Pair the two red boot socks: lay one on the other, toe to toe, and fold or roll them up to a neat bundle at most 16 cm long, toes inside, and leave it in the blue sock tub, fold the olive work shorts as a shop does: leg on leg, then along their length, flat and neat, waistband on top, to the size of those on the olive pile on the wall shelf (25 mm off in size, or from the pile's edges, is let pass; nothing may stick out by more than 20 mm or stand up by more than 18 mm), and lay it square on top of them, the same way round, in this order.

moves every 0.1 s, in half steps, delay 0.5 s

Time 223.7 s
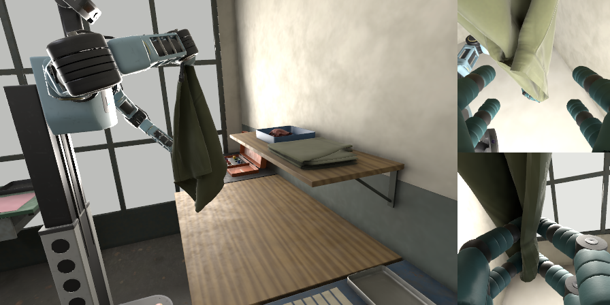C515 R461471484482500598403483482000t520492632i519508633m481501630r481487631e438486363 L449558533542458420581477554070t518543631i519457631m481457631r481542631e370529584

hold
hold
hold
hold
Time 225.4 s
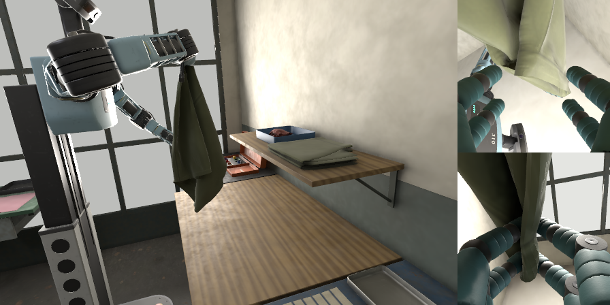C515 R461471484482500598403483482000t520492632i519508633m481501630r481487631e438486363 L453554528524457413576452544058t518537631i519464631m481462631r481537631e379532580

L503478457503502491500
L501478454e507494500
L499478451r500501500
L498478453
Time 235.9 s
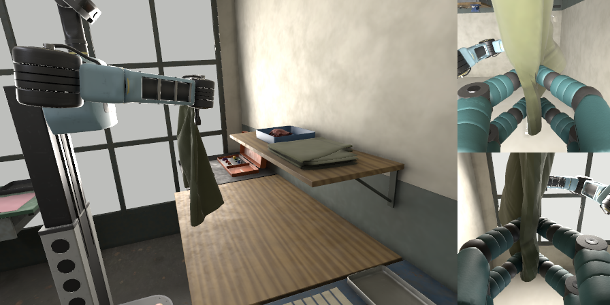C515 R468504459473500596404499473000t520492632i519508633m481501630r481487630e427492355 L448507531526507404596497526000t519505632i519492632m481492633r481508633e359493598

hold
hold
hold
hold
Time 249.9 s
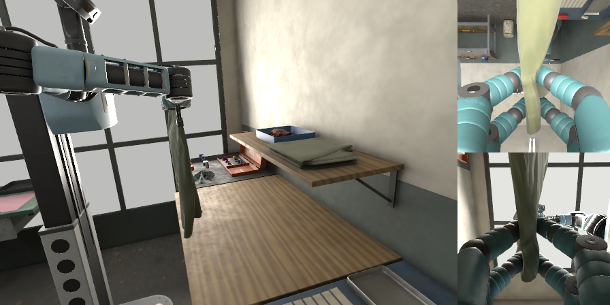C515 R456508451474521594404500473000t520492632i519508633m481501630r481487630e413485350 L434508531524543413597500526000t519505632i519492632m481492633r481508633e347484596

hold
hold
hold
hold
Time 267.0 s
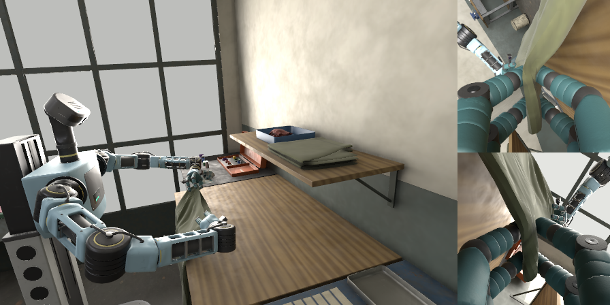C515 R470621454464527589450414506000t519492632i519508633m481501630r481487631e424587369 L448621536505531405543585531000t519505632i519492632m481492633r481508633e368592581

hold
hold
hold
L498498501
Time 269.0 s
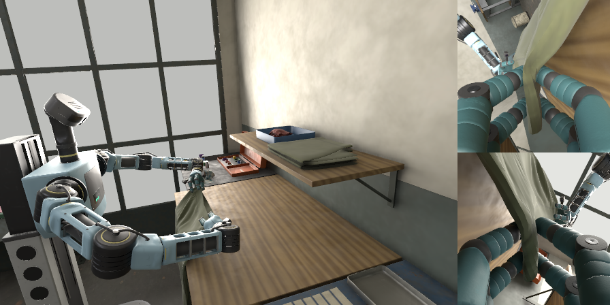C515 R472622455463528589455411510000t519492632i519508633m481501630r481487631e426587372 L450622536505530405536588530000t519505632i519492632m481492633r481508633e372592579

hold
hold
hold
hold
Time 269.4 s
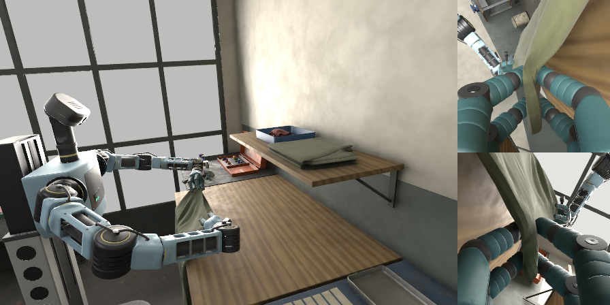C515 R472622455463528589455411510000t519492632i519508633m481501630r481487631e426587372 L450622536505530405536588530000t519505632i519492632m481492633r481508633e372592579

hold
hold
hold
hold
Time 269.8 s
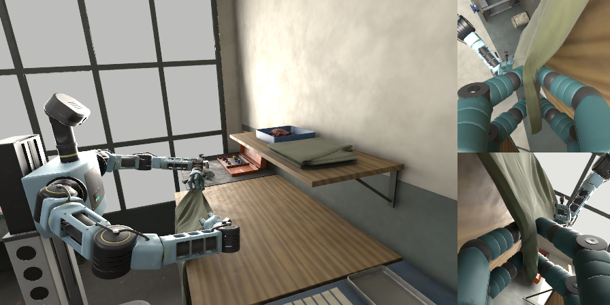C515 R472622455463528589455411510000t519492632i519508633m481501630r481487631e426587372 L450622536505530405536588530000t519505632i519492632m481492633r481508633e372592579

B502500500
B507500500
B515500500
B524500500
B532500500
B540500500
B546500501
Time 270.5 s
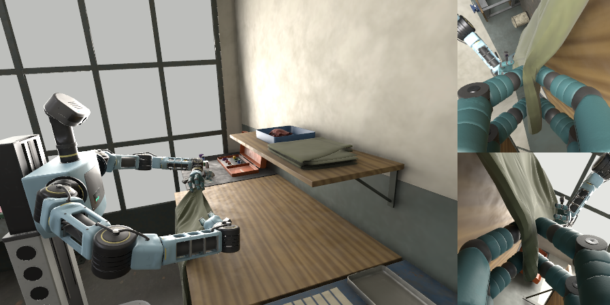C515 R472622455463528589455411510000t519492632i519508633m481501630r481487631e426587372 L450622536505530405536588530000t519505632i519492632m481492633r481508633e372592579

B552500501
B556500501
B559500500
B560500500
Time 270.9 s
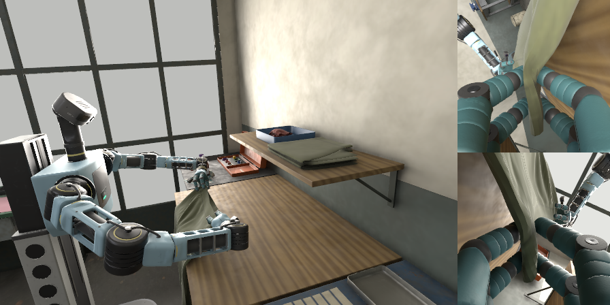C515 R481622457463528589455411510000t519492632i519508633m481501630r481487631e435588375 L458622538505530405536588530000t519505632i519492632m481492633r481508633e380592581

B560500500
B558500501
B556500501
B552500500
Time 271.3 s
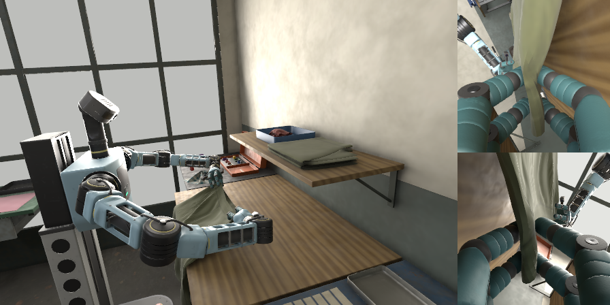C515 R500622463463528589455411509000t519492632i519508633m481501630r481487631e455588381 L478622544506530405536588530000t519505632i519492632m481492633r481508633e400592587

B548500500
B541500500
B534500501
B526500500
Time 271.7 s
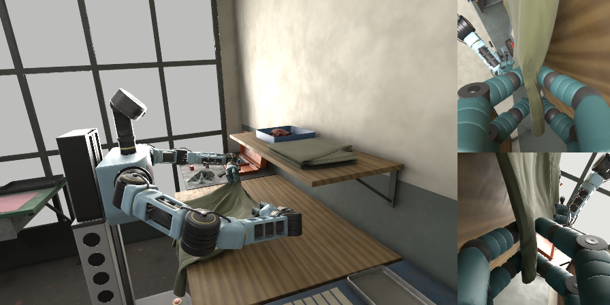C515 R524622470463528589455411509000t519492632i519508633m481501630r481487631e478587387 L501622551506530405536588530000t519505632i519492632m481492633r481508633e423592594

B518500500
B509500500
hold
hold
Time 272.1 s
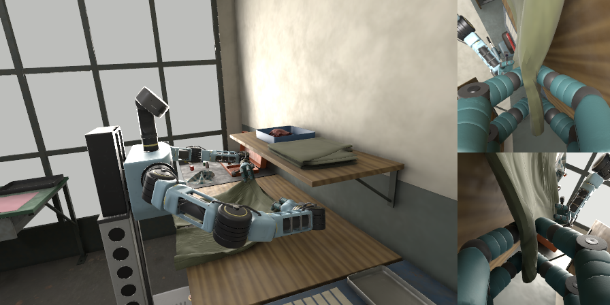C515 R544622475463528589456411509000t519492632i519508633m481501630r481487631e497587393 L521622557506530405536588530000t519505632i519492632m481492633r481508633e442592599

hold
hold
hold
hold
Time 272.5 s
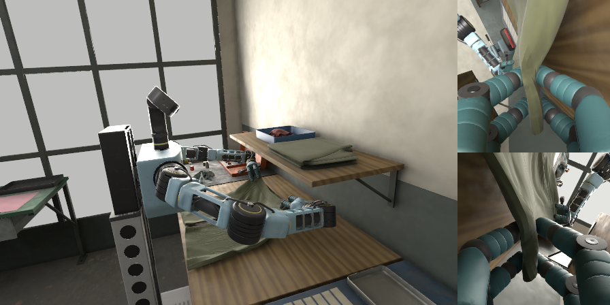C515 R551622477463528589456411509000t519492632i519508633m481501630r481487631e505587395 L528622559506530405536588530000t519505632i519492632m481492633r481508633e449592602

hold
L497498499
hold
R500500500498500501500 L500502500501500502500
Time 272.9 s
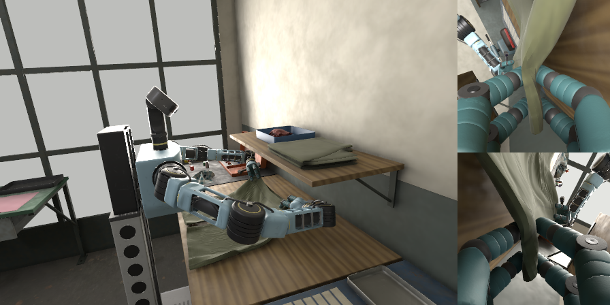C515 R551622477463528589455411509000t519492632i519508633m481501630r481487631e505587395 L528622559506530405536588530000t519505632i519492632m481492633r481508633e450592601

R503508501493504504500 L503508501503496508500
R507516503487506509500 L506516501507494515500
R509524503484508513500 L508524502509492518500
R509526503481510515500 L511528502510490520500
R511528502481510515500 L514528503511490521500
R511526502480510513500 L514526503510490522500
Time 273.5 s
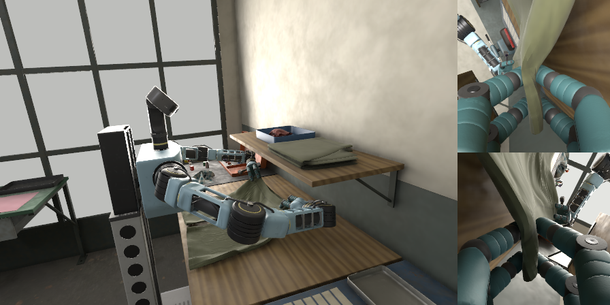C515 R551622477463528589456411509000t519492632i519508633m481501630r481487631e505587395 L528622559506531405536588531000t519505632i519492632m481492633r481508633e450592601

R511526502480510513500 L511526502510490522500
R511526502480510513500 L511526502510490520500
R509526503482510512500 L509528503509490518500
R508528502483508511500 L508530502511492517500
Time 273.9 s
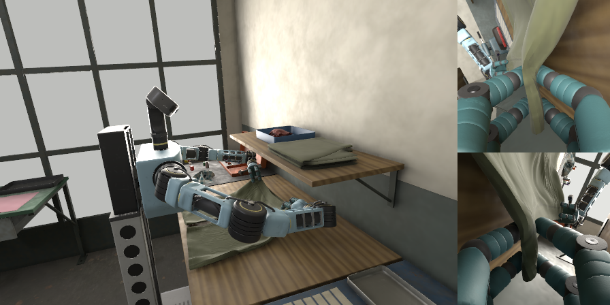C515 R553626478464532588462409518000t519492632i519508633m481501630r481487631e506587397 L530626559506535407527590535000t519504632i519492632m481492633r481508633e451592600

R507530503484508508500 L507530503510492515500
R507530503484508508500 L508528502510492515500
R507530503484508508500 L508528502510492515500
R506526501484506508500 L507526503509492513500
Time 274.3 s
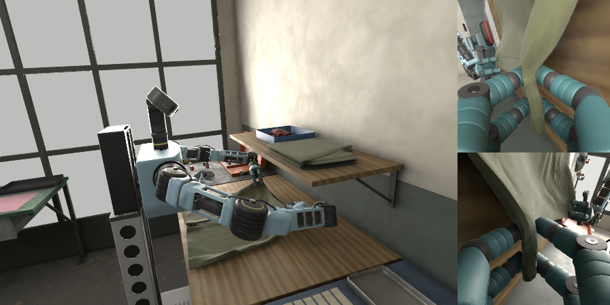C515 R555630478466539586470409530000t519492632i519508633m481501630r481487631e507587398 L532631560507541409513590541000t519504632i519492632m481492633r481508633e454592599

R503518501489504505500 L503518501
R500508500 L500510500503498505500
hold
hold
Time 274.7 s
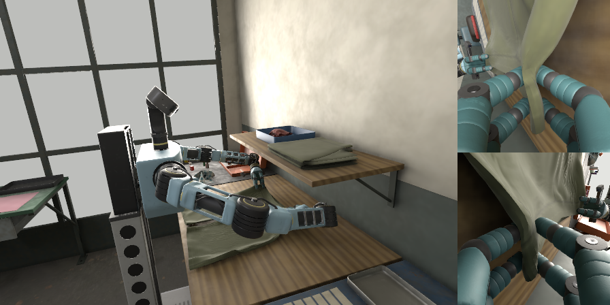C515 R556636479468545583477411540000t518492632i519508633m481501630r481487631e508587401 L534636560507546412503588546000t519504632i519492632m481492633r481508633e456592597

hold
Rt500523486m500472479r500530482 L498496501t499477486i500534478m500535476r500465476
R499498498t500514492i500476485m500484488r500521489 Lt499487491i500523486m500524485r500476485
Rt500498497i500498495m500505498r500504497 L499496503t499504497i500502496m500502495r500497495
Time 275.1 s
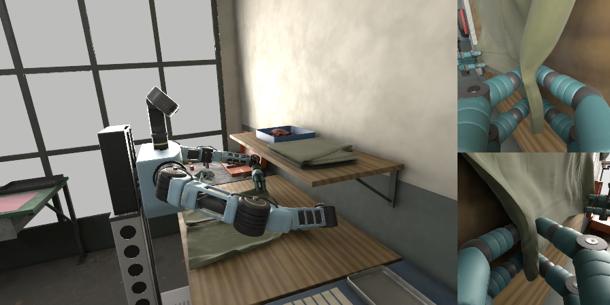C515 R557639479468550581481413546000t518492632i519508633m481501630r481487631e509587403 L535640561507550413496587550000t519504632i519492632m481493633r481508633e458593596

R501498497t500488499i500512498m500519501r500493500 Lt499512499i500488499m500488498r500511498
R501498497t500486500i500515499m500521501r500491501 L498498504t499516500i500485500m500485499r500514499
Rt500486501i500515500m500519502r500489502 L498496504500498500500t500516501i500484501m500485500r500515500
R501498497t500495501i500508500m500509501r500494501 L498496504t500508500i500493500m500492500r500508500
Ri500502500m500502500r500498500 Lt500501500i500498500m500498500r500502500
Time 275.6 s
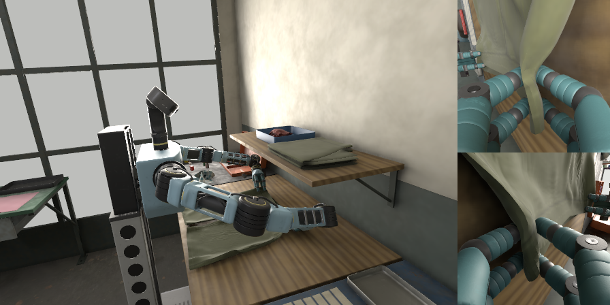C515 R557639479468550581481413546000t518492631i519508633m481501630r481487631e509587403 L535640561506550414496587550000t519505632i519492632m481492633r481508633e458593595

Ri500499500m500498500r500502500 Lt500499500i500502500m500501500r500498500
R497498499t500505499i500492499m500491498r500509498 L498498501t500494499i500509498m500509498r500491498
Rt500508497i500486496m500485495r500515495 Lt500490497i500517495m500517495r500483495
Rm500487496r500513496 Lt500488496i500518493m500519493r500482493
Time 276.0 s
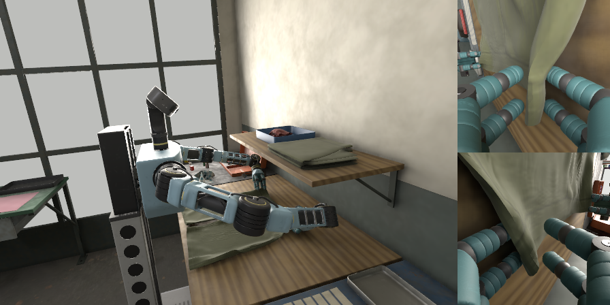C515 R558639479468550581481413546024t518479631i519519631m481519631r481481631e509587403 L535639561506550414496587550023t518520631i519481631m481480631r481519631e458592595

Rt500504499i500493498m500494498r500506498 Lt500493498i500511497m500511497r500489497
Rt500500501i500500501m500501501r500500501 Lt500498500i500502500m500502500r500498500
Ri500503502m500503502r500497502 Lt500501502i500497503m500499502r500501502
R500498493i500504502m500504502r500497502 L494498506t500501502i500496503m500498502r500502502
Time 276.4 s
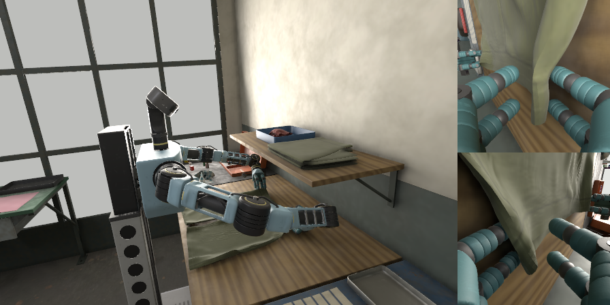C515 R558639479468550581481413546025t518479631i519520631m481520631r481480631e509587403 L535639562507550414496587550025t518521631i519480631m481479631r481520631e458592595

R504498481t500499501m500503502r500497502 L493500519t500502501i500496502m500497502
R506498470501500502500 L491500530t500501501
R508498464i500502501r500498501 L491500537i500498501r500501501
R509500463 L490500540r500501501
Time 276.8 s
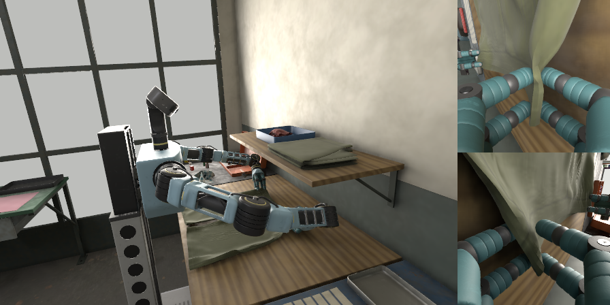C515 R558639479468550581481413546008t518485629i519510628m481510628r481491628e509587403 L535639562507550414496587550003t518512628i519493627m481491628r481509628e458592595

R509498463m500501500 L490500540502502499500i500499501m500499501r500502501
R509498463 L489500538t500505501i500492501m500492501r500508501
R509498463t500495501i500507501m500507501r500492501 L488498536t500507501i500491501m500491501r500509501
R508498468 L489498531500500500500t500506500
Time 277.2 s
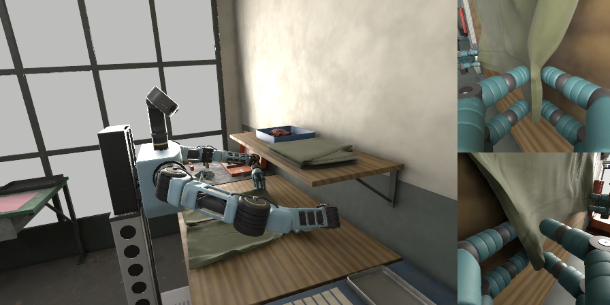C515 R559639476468550581481413546013t518484631i519513630m481513630r481488630e509587403 L535639564507550414496587550009t518514630i519489630m481489630r481511630e458592595

Rt500496500 L491496520r500504500
Rm500503500
R498498497
hold
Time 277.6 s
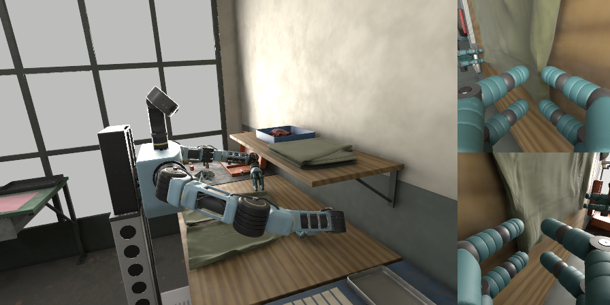C515 R561639470468549581482413546015t518484631i519514630m481514630r481487630e509588402 L533639571507550414496586550011t518515631i519487631m481487630r481513631e459592595

hold
hold
R487480484499502491500t500493500i500507500m500507500r500493500 L478478507505494492500t500507500i500493500m500493500r500507500
R476460470498504482500t500488500i500512500m500512500r500488500 L460456516511490483500t500519500i500481500m500481500r500519500
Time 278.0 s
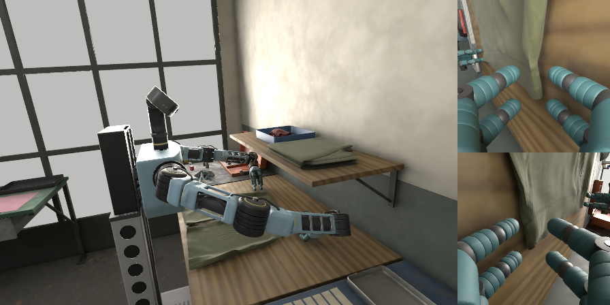C515 R562639466468549581482413546025t518479631i519520631m481520631r481480631e509588403 L532639575507550414496587550025t518521631i519479631m481479631r481521631e460592594

R466442455497506473500 L440438522515484479500t500530500i500470500m500470500r500530500
R460434452496506472500 L433430522515484476500t500535500i500462500m500463500r500538500
R463436450497506473500 L437434520514484474500t500527500i500469499m500469499r500531499
R465440454497504473500 L442440516516490473500t500515500m500480499
